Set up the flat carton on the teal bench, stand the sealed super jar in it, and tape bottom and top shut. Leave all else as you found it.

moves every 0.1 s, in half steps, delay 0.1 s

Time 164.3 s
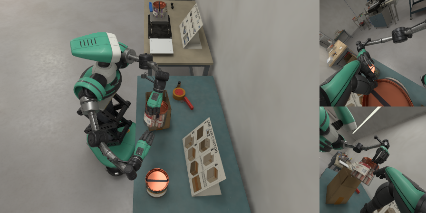C550 R494782421527564572523423560096t515488623i521606624m504607625r487607622l472605602e424789429 L503757458501600505539495592000t515461624i521447626m504444623r488448621l472448609e490740549

B497498512
B494495526
B491492539
B489490551
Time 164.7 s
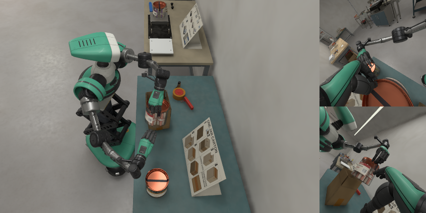C550 R500782426522564573519423561096t515488623i521606624m504607625r487607622l472605602e429789429 L506756464501600505532495595000t515461624i521447626m504444623r488448621l472448609e487740554

B486488561
B485486569
B484485573
B484485575
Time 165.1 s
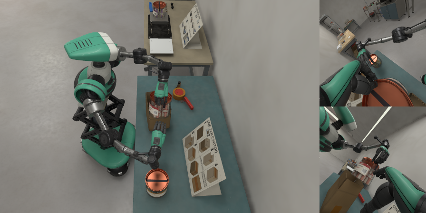C550 R514782443507564576507423564096t515488623i521606624m504607625r487607622l472605602e445789432 L513756481500600505513495599000t515461624i521447626m504444623r488448621l472448609e477740565

B484485575
B485486571
B486487565
L498498499 B487489556
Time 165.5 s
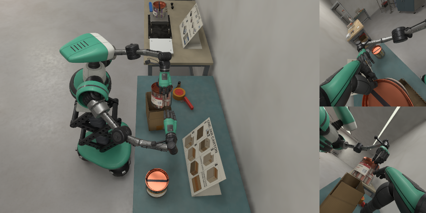C550 R526782464491564576493423564096t515488623i521606624m504607625r487607622l472605602e461789439 L518756501499600505492495600000t515461624i521447626m504444623r488448621l472448609e465740576

B490491545
B493494532
B496497518
hold
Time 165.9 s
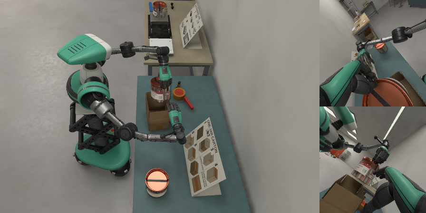C550 R530782474483564575487423563096t515488623i521606624m504607625r487607622l472605602e468789443 L518756510499600505482495598000t515461624i521447626m504444623r488448621l472448609e458740580

hold
hold
hold
L491502496
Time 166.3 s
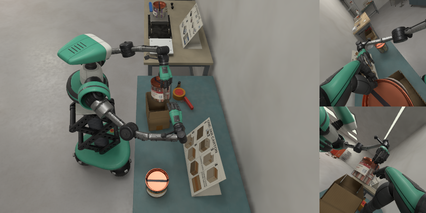C550 R530782475483564575486423563096t515488623i521606624m504607625r487607622l472605602e468789443 L518756510499600505481495598000t515461624i521447626m504444623r488448621l472448609e458740580

L483510495
Re498500499 L478514495500502500500e506506531
L478516495e505502528
Re500500500 L485522496t508467482m500502499r500502499e502500525
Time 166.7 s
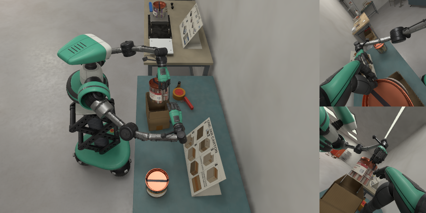C550 R530782475483564575487423563096t515488623i521606624m504607625r487607622l472605602e468789443 L514759509499600505482495598000t515461624i521447626m504444623r488448621l472448609e459742585

L488528497e503502523
Re500502500 L494536499502500501500e502504520
Re500498500 L498538499e501498518
L499552502e502502520
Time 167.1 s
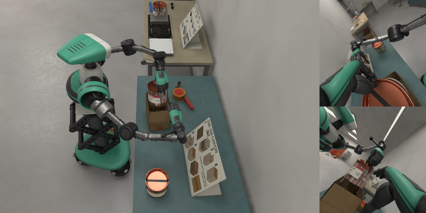C550 R530782475483564575487423563096t515488623i521606624m504607625r487607622l472605602e468789443 L513769508499600505482495598000t516460624i521447626m504444623r488449621l472448609e459742590

L499558502e505510519
L499566502e507522518
L500570500e508532517
L500568500e506530516
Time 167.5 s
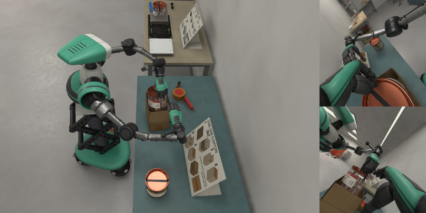C550 R530782475483564575487423563096t515488623i521606624m504607625r487607622l472605602e468790443 L513782508499600505483495598000t516460624i521447626m504444623r488449621l472448609e461747594

L498570499e506530511
L496570498e505532509
L497570501e505534509
L499568502
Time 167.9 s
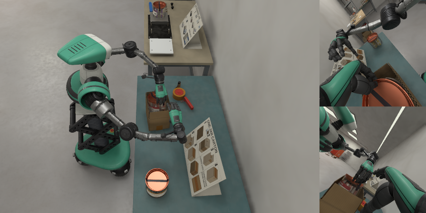C550 R530782475483564575486423563096t515488623i521606624m504607625r487607622l472605602e468789443 L513797508499600505482495598000t516460624i521447626m504444623r488449621l472448609e462754597

L500572500
L500570500
L498568499
L498562499
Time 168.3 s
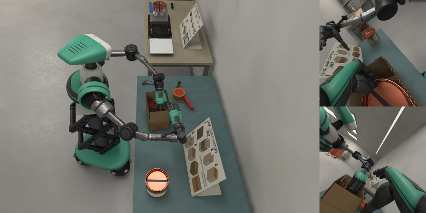C550 R530782475483564575487423563096t515488623i521606624m504607625r487607622l472605602e468789443 L513813508499600505482494598000t516460624i521447626m504444623r488449621l472448609e463762597

L498556499
L500546500
L500536500t506468483i498523489m500502500r501501500
L498532499
